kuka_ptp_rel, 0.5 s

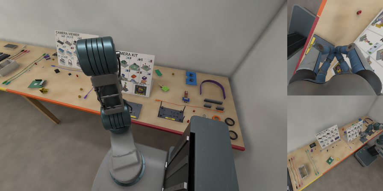R joints 59 1 -2 130 0 53 41, 281 -380 120, 0 1 -100, -19 -98 -1, 7, tips 0 -13 156, 13 0 156, 0 13 156, -13 0 156. Torso joints 553. Base. Head -74 50. Camera -41 89 720, 17 -61 -77, -96 -27 0

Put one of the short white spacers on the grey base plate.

PTP_REL {A1 0.02, A2 0.01, A3 -0.07, A4 0.03, A5 -0.02, A6 0.04, A7 -0.01}
GRIP(0.0)
SET_base({forward -105.9, left 0.0, turn_left 0.00})
